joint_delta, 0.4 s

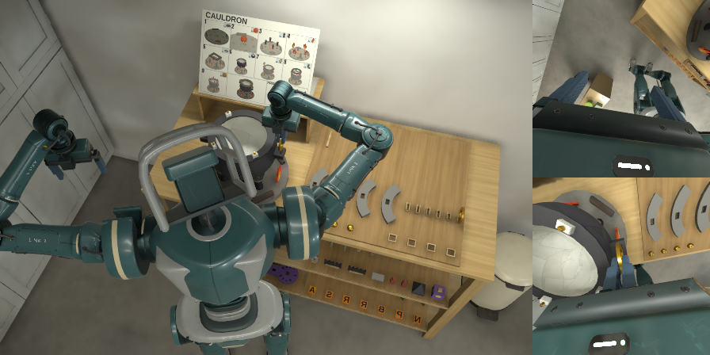R joints 89 49 -83 105 91 -96 79, 451 -213 266, 0 0 -100, -38 -92 0, 5. L joints 137 83 -103 122 -66 115 -137, 299 364 403, 0 0 -100, 0 -100 0, 110. Torso joints 466. Base. Camera -483 -111 1469, 55 -3 -84, -10 -99 -4

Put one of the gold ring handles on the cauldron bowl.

R488498495497493509498495
